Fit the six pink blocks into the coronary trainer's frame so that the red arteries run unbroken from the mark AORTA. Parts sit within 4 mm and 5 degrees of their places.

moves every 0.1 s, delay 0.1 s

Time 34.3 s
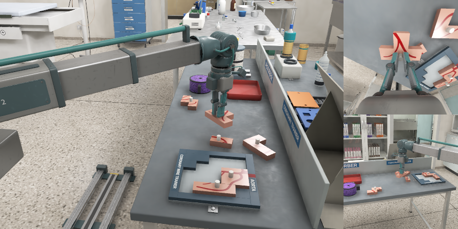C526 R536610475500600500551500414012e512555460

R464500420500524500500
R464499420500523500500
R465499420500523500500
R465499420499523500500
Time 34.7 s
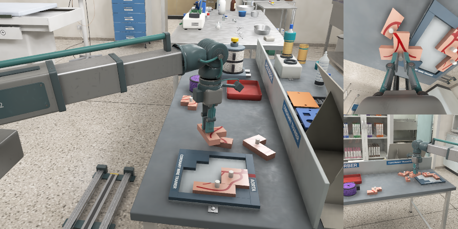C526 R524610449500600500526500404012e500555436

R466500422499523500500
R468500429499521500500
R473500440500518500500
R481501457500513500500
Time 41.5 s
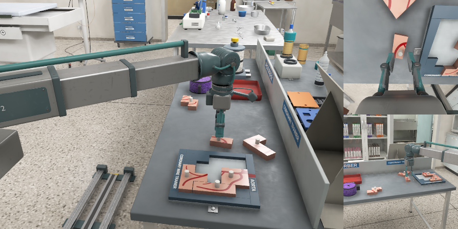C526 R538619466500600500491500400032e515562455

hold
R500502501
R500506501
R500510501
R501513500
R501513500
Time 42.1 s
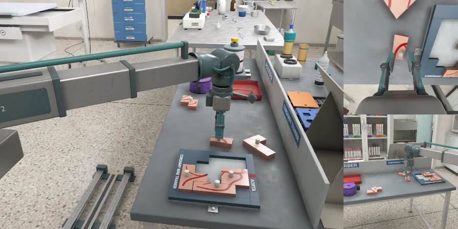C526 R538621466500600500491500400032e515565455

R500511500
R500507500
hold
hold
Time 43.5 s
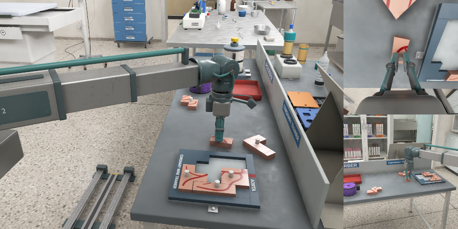C526 R538625466500600500491500400012e515567455

R500484500
R500475500
R500468497
R501466493500499500500
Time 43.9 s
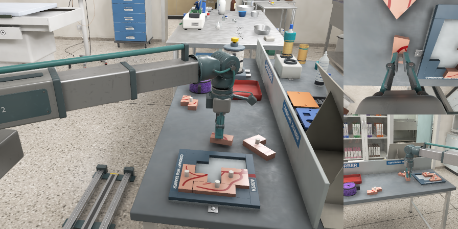C526 R538621466500600500491500400012e515564455

R503473480500497500500
R505482467500494500500
R507490451500491500500
R509496441500490500500
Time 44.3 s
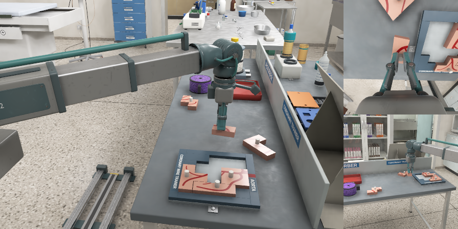C526 R539611461500600500493500400012e516556450

R509499440500490500500
R508500447500491500500
R506501462
R503504476499496500500
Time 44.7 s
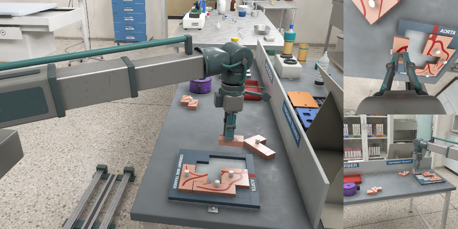C526 R541610443500600501504501400012e518555434

R502509488
R501515495
R500519498
R500520500
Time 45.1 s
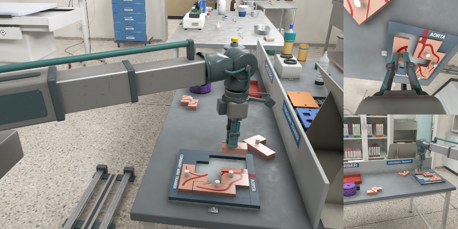C526 R542614437500600500508500400012e519558429

R500516500
R500511500
hold
hold
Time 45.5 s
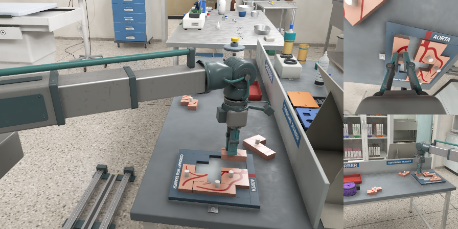C526 R542618437500600500508500400012e519562429

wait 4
R501501500
hold
R501502500
R500503500
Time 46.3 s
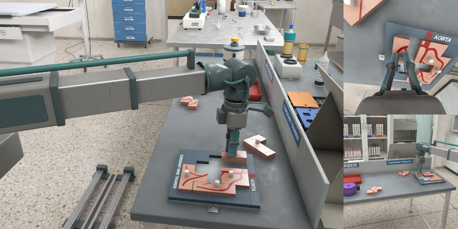C526 R542619436500600500508500400012e519563429

R500504500
R500505500
R500506500
R500505501
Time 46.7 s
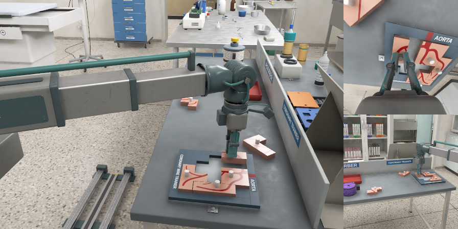C526 R543620436500600500508500400012e519564429

R500505501
R500504500
R500504500
hold
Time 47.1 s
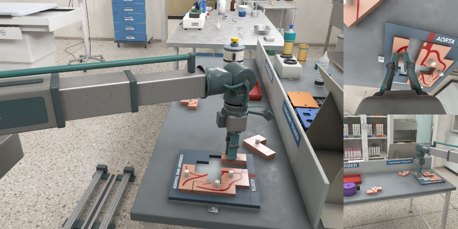C526 R543622437500600500508500400012e519565429

R500501500
hold
hold
R500500500500499500513
hold
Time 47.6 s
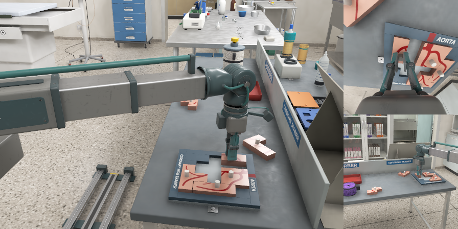C526 R543623437500600500508500400012e519566429

hold
hold
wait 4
R500498500
R500495500
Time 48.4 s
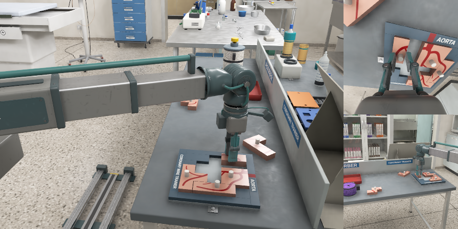C526 R543623437500600500509500400025e519565429

R500488500
R500481500
R502476502
R507474506
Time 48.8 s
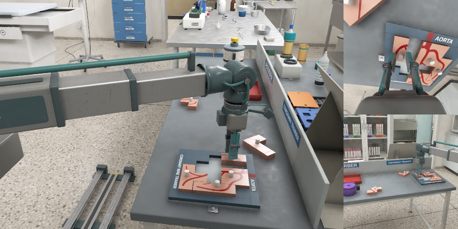C526 R543620437500600500508500400025e519563429

R517479516
R529487527500500500507
R543494539
R552500547
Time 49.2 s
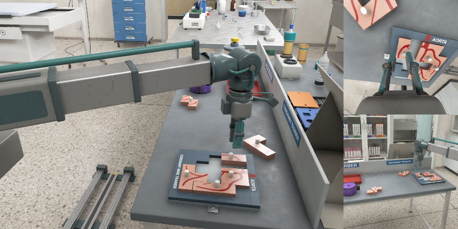C526 R547613441500600500508500400025e523557433

R552507548
R547513542
R533516531
R521517519
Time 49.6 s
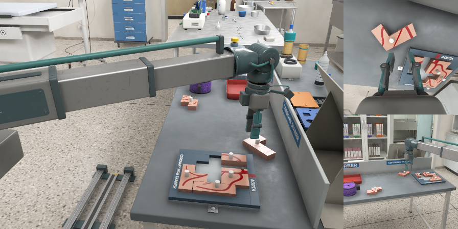C526 R563614455500600500509500400032e540558447

R510514509
R504509504
R501504501
hold
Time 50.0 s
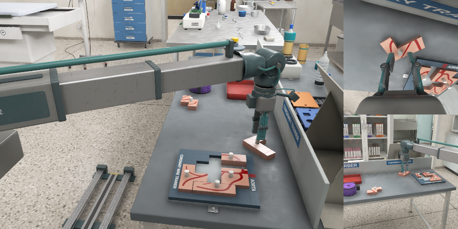C526 R568619460500600500508500400032e545562451

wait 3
R500501500
R500503500
R500507501
R500510501
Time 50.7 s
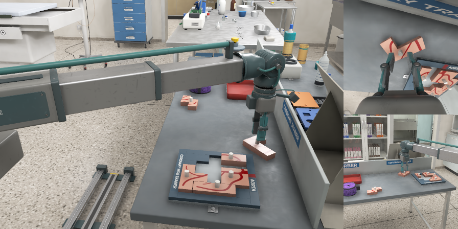C526 R568619460500600500508500400032e545563451

R500513501
R500513500
R500511500
R500507500
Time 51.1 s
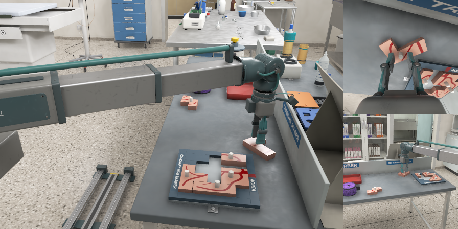C526 R568623460500600500508500400032e545566451

R500504500
hold
R500501500500500500468
R500500500
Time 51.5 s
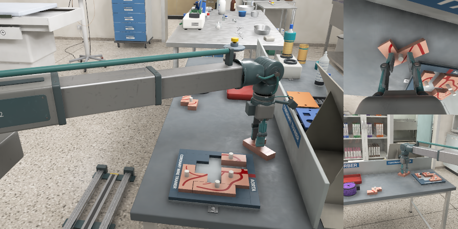C526 R568625460500600500508500400032e545567451

hold
hold
hold
hold
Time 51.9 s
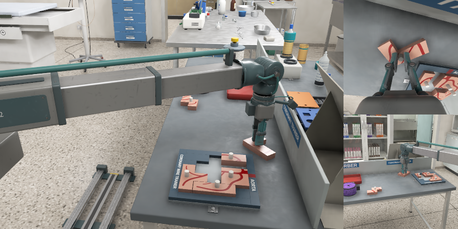C526 R568625460500600500508500400012e545567451

hold
hold
R500497500
R500493500
R500484500
